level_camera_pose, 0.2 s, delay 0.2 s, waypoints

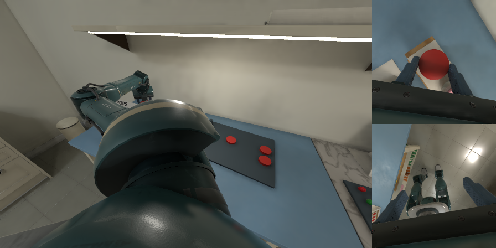R 321 168 -137, 0 100 0, 25 0 -97, 110. L -269 392 720, -20 87 44, 93 3 38, 57. Base. Head 75 39. Camera 571, 0 62 78, 100 0 0
R580542216500600500525500403110 L433598430480587544593503538057 B500500500 E500500

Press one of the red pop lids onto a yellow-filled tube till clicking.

L433600430480587545593503537048 E499500
